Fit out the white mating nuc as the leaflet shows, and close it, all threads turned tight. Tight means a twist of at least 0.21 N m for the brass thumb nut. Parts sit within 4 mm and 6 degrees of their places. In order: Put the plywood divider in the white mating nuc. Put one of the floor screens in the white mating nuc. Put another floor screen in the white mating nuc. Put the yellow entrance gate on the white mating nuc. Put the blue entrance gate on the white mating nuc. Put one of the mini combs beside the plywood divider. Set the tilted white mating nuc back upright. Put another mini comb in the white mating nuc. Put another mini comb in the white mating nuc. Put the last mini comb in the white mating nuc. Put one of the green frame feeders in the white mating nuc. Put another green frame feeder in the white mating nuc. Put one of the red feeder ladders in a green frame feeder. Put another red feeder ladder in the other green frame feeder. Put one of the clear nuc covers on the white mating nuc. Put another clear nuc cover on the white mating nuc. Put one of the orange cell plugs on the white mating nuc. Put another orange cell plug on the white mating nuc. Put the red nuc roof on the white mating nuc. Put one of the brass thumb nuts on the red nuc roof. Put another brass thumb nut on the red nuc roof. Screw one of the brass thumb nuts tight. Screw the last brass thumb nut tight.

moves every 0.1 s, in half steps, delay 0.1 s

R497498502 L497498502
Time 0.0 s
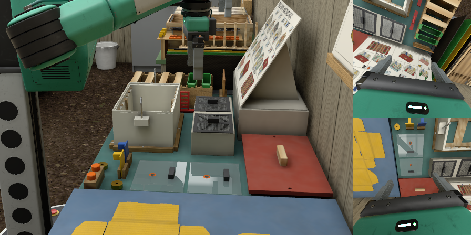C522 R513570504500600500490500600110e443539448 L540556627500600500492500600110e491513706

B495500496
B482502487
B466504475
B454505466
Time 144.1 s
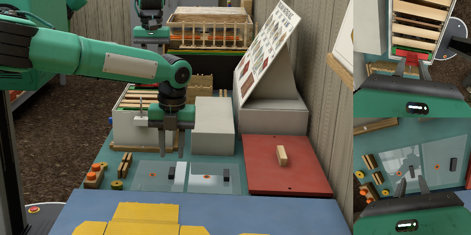C522 R500623503499600501600501493034e425543454 L482596602500600500400500508035e471501686

L497514507
L499522505
L498528504
L497546502
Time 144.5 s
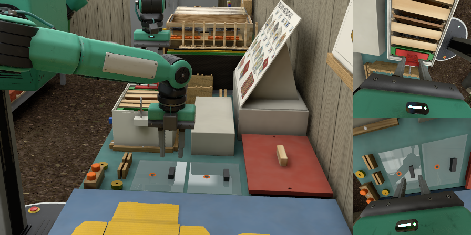C522 R500623503499600501600501493034e425543454 L482600602500600500400500507035e472503686

L497564502
L498570501e523530477
L499562503
L497542502
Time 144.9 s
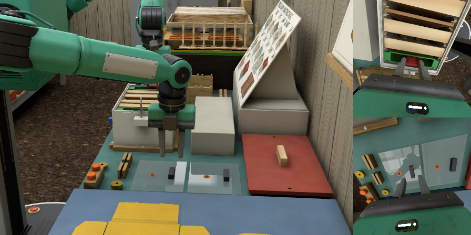C522 R500623503499600501600501493034e425543454 L482614602499600500400499507035e476509681

L497522502
L499508503
hold
hold
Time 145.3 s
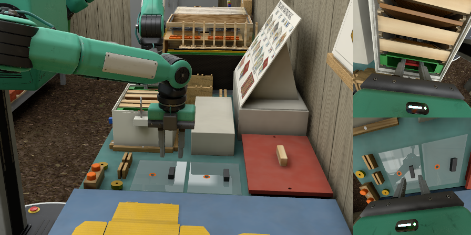C522 R500623503500600501600501493034e425543454 L482617602500600500400500507035e477511681

hold
R498514504 L497500502500500500511
R498532504497498499500
R498550504
R498556504
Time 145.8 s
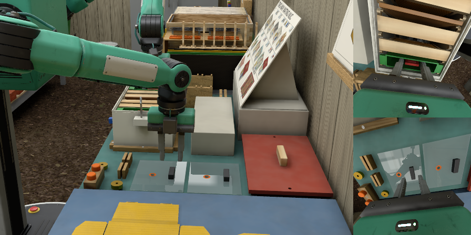C522 R500628503500600500600500493034e427545455 L482617602500600500400500507046e477511680

R497546502
R497526502
R497510502
L499498503
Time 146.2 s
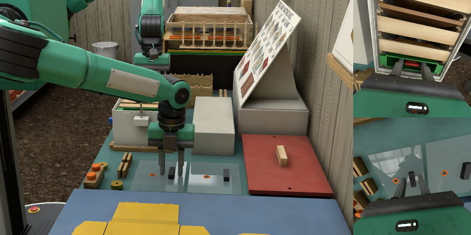C522 R500637503500600500600500493034e428548456 L482617602500600500400500507046e477511680

hold
R498496501500500500466
hold
hold
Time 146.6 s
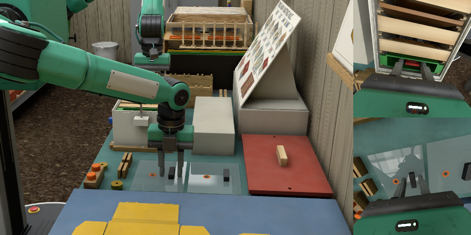C522 R500637503500600500600500493015e428548455 L482617602500600500400500507046e477511681

hold
hold
hold
R499480503500502500500 L498480501
R499456503500506500500 L498454501500504500500
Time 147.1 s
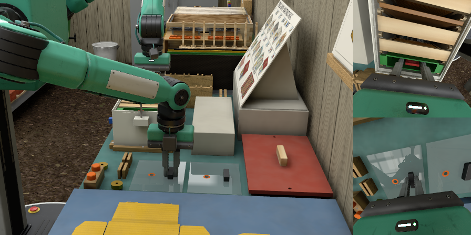C522 R500636503500600500600500493013e428547455 L482616602500600500400500507046e477510681

R499420503500518500500 L498420504500524500500
R499392503500532500500e484464496 L495398508500548500500e477474540
R499376503500544500500e483456499 L491408531500566500500e475484559
R499372505498552501500e487458501 L485434556500576500497e478500579
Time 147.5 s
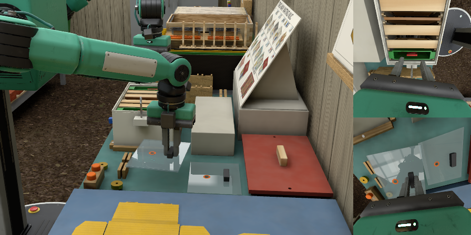C522 R500616503500600500596500472013e424541454 L481598605500600500407500536046e472505690

R493378523498558501500e494460506 L482462574500580500500e481516589
R484388547498562501500e502458511 L481476580500580500500e480522590
R470418577500564500500e513458518 L479484581500580500500e476526587
R458444600500568500500e523460523 L478484579500582500500e470528586
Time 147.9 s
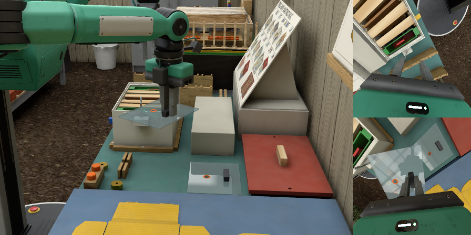C522 R496594512500600500575500433013e423532456 L478591620500600499443500582043e467509709

R452460613500568500500e533458531 L479484581500582500500e468532585
R451462616500568500500e539454537 L479484581502580499500e462534584
R453462615500564500500e543450544 L477482586502580499500e454536586
R454470612501560502500e545450550 L476482592502580499500e442538589
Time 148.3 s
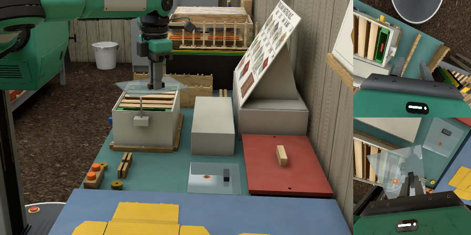C522 R486586536500600499534499406013e430522463 L473588638500600500499500600043e458516728

R458504600501556502500 L475482597500572500500e431542591
R464546580501550502500 L473486594501560502500e430544585
R479580546502538499500 L480498564503536501500
R492590514502528499500 L492510529
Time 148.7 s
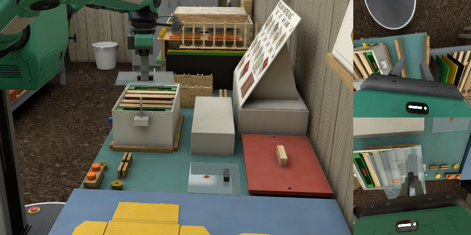C522 R479593553500600499499499400013e439517472 L468586656500600499540501592043e444524745

R498570497 L498510504
R500538496 L499504498
R497512499 L497500499500500500500
R496500500
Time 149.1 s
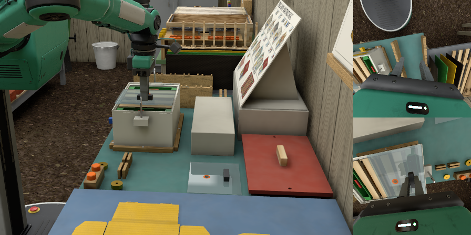C522 R480604553500600500493500400013e442522472 L469588657499600500541500591043e443525746

hold
R499498498500502500500
hold
R498498501500500500500 L497498499
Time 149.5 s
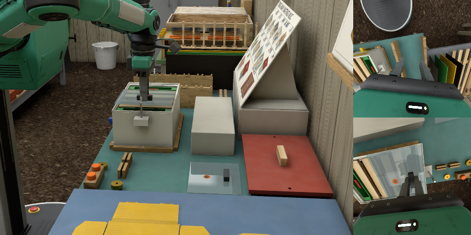C522 R480604553500600500492500400013e442522472 L469588657499600500541500591043e443525746

hold
hold
R497498499
R498498497 L498498497
hold
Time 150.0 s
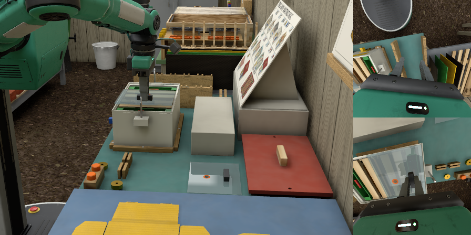C522 R479604553500600500493500400013e442522472 L468587657499600500541500591043e444525746

hold
hold
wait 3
R496504500
R491510501499498498500
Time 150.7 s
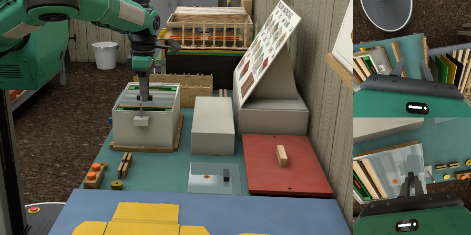C522 R479604552500600500493500400013e442522472 L468587656499600500541500591043e444525746

R493516500
R496518500
R498516501
R498512501
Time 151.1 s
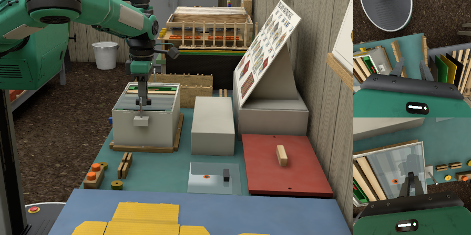C522 R479608553500600499494499400013e443524472 L469587656499600500541500591043e444525746

hold
hold
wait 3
R499500498500500500515
hold
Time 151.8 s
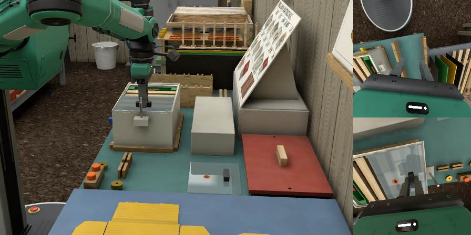C522 R479609553500600500494500400017e444524472 L468587656499600500541500591043e444525746

hold
hold
R497488499
R497470499
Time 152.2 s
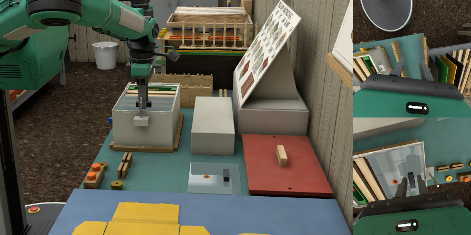C522 R479608552500600500494500400028e443524472 L469587656499600500541500591043e444525746

R501442497500492500500e483474499
R508408493500478500500e474464495
R527418474500462500500e474482488
R557468444500446500500e483516480
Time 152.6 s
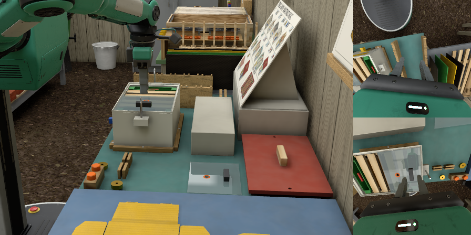C522 R481593550501600500509500400028e438519470 L468587656500600500541500591043e444525746

R580518423500436500506e495542477
R586544415500428500500e502548480
R586550415500424500500
R584552419499422498500
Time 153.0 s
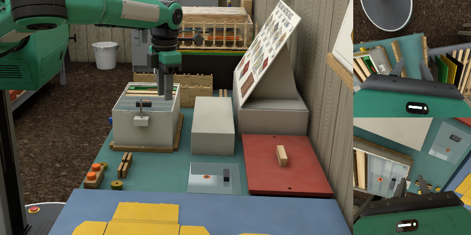C522 R499599534499600500556501417034e438528466 L469587656499600500541500591043e444525746

R582552420499420498500 L497498502
R584552419499422498500
R586552418499426498500e528536511
R586552418499432498500e535534519
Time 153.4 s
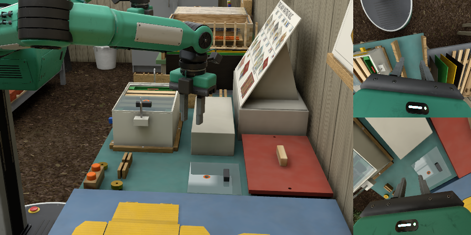C522 R517610517499600500591501460034e442537466 L468587656500600500541500591043e444525746

R582552422499442498500e537536522
R574552429499456498500
R557544447499472498500
R530532472499486498500
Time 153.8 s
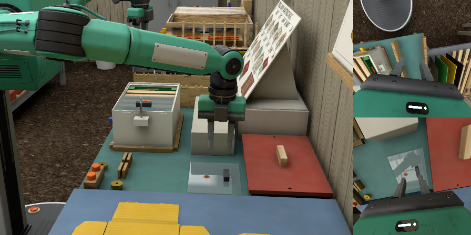C522 R533621502499600500600501491034e448544470 L469587656499600500541500591043e443525746

R508518490
R500508500
R500500500
hold
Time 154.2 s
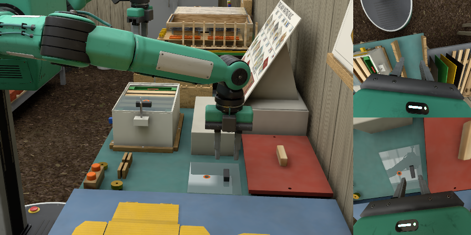C522 R534623501500600500600500493034e449545471 L468587656500600500541500591043e443525746

hold
R498498501
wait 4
R497514502
R497532502
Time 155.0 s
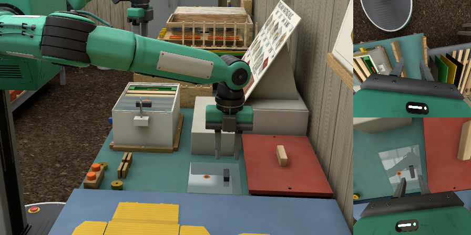C522 R534624501500600500600500493034e449546471 L468587656499600500541500591043e444525746

R497550502
R497558502
R497548502
R498528501
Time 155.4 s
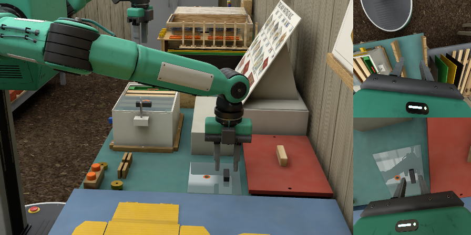C522 R534635501500600500600500493034e451551472 L469587656499600500541500591043e443525746

R498508501
hold
hold
R498498501500500500466
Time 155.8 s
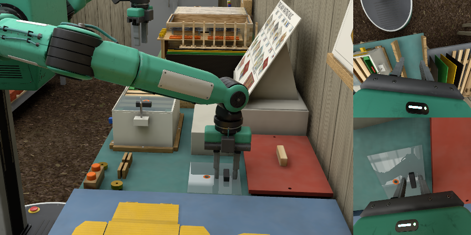C522 R534637501500600500600500493034e451552472 L468587656499600500541500591043e443525746

hold
hold
hold
hold
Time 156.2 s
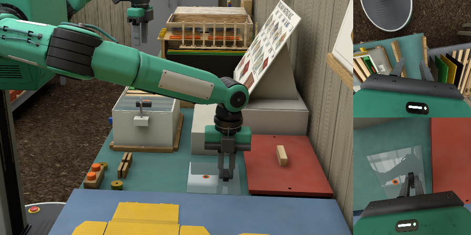C522 R534637501500600500600500493013e451552472 L468587656499600500541500591043e443525746

hold
R497480499
R498458501
R495426510500498500500e495464499
R487402524500494500500e492452498
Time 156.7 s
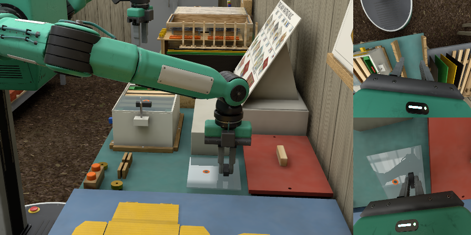C522 R534629502500600500600500494013e450548471 L469587656499600500541500591043e443525746

R476394545500486500500e489452497
R465402566500480500500e491456501
R457418583501470502500e497460507
R451432593501462502500
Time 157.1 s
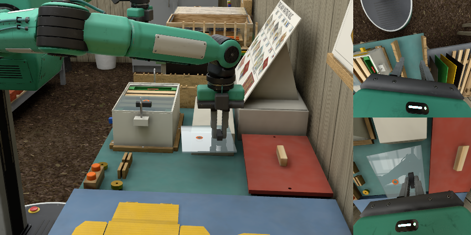C522 R527609515500600500600500509013e447538470 L468587656499600500541500591043e443525746

R447448602501454502500
R445460606501448502500
R443472610501442502500
R441476611503438501500e526484531
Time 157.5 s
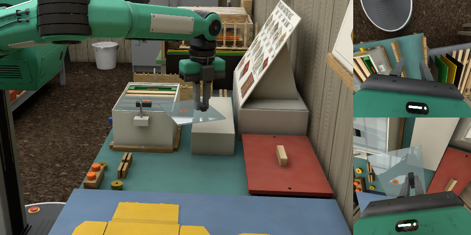C522 R516601536500600500590500545013e449533474 L468587656499600500541500591043e444525746

R441484611503436501500e529482536
R441488611500436500500e535486542
R439492612500436500500e539492549
R441494611501438502500e541494552
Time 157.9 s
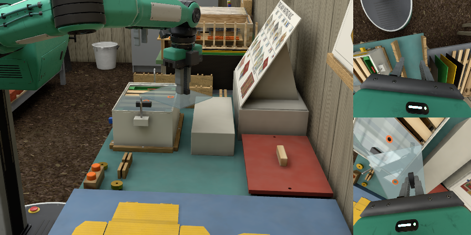C522 R503598560500600500559500580013e455530482 L468587656499600500541500591043e444525746

R441496611501440502500e544494560
R441494611503446501500e543492567
R440498609502452499500e543494575
R442502608500458500500e544498581
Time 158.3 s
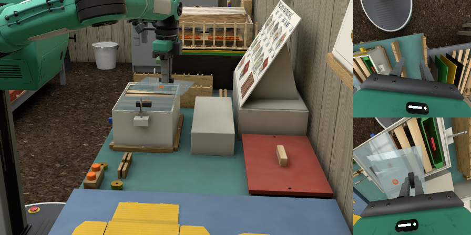C522 R491598583500600500523500597013e464528496 L468588657499600500541500591043e444525746

R446516596500470500500e541504578
R454526579501482502500e534510568
R472526547503492501500
R488520519
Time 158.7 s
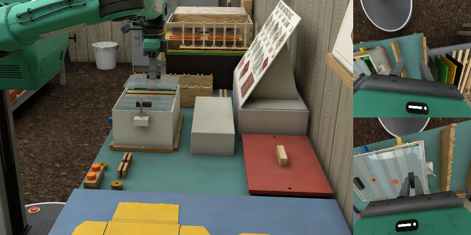C522 R482603600500600500507500600013e471529510 L469587657499600500541500591043e444525746

R496510500
R498502497500500500500
hold
hold
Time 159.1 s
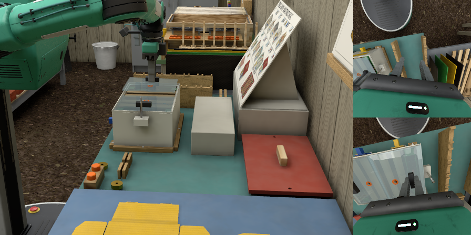C522 R482604600500600500507500600013e471530510 L468587657499600500541500591043e444525746

hold
hold
hold
R498498497
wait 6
R500500496499500498500
R500506496
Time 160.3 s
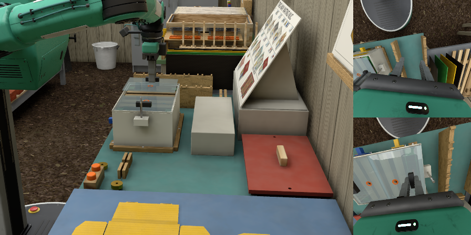C522 R482604600500600500507500600013e471530510 L468587657499600500541500591043e444525746

R500512496
R498516497
R496516498
R496512498
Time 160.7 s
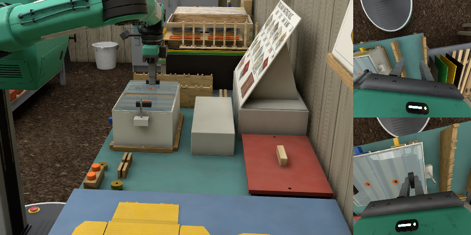C522 R482607600500600500507500600013e472532510 L469587657499600500541500591043e444525746

hold
R499500498
hold
hold
R499500498500500500515
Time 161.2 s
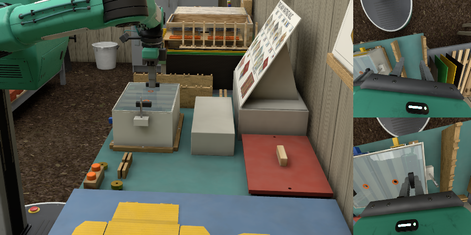C522 R482609600501600500507500600013e472532511 L468587657499600500541500591043e444525746

hold
hold
hold
R497496499
R497480499
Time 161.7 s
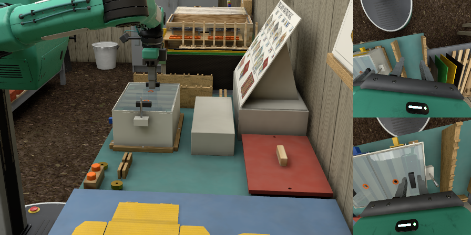C522 R483609600501600500507500600028e472532511 L468587657499600500541500591043e444525746

R498458497
R495426489
R491410473e473458467
R480444433e461472435
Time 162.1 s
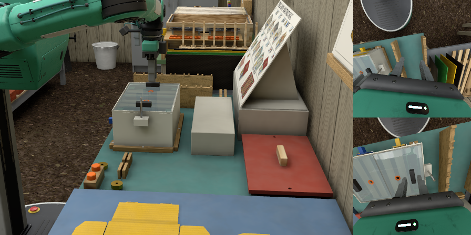C522 R482598598501600500507500600028e469525507 L469588657499600500541500591043e444525746

R469492395500500500507e450500402
R462520376e440518386
R461524374e432524387
R462524376e422532386
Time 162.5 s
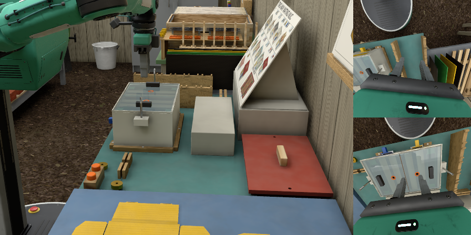C522 R476596577501600500507500600035e456527484 L469587656499600500541500591043e444525746

R462524376e410536391
R460524377e400536397
R462524376e390540403
R462524376e382548413
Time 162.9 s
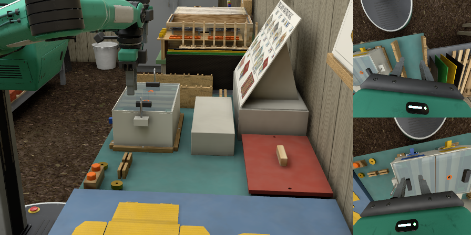C522 R468601551501600500507500600035e435535462 L468587657499600500541500591043e443525746

R462524376e371550422
R463524377e363552433
R463522377498500501500e359554445
R463522377e357558458
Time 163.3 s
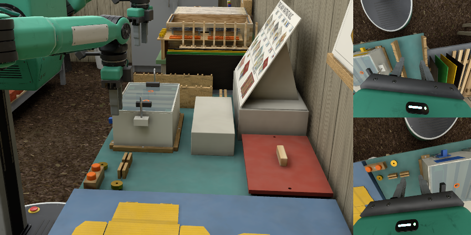C522 R461607525501600500507500600035e405546447 L468587656499600500541500591043e444525746

R464526379e363554475
R469538395498500501500
R477546420
R486540454
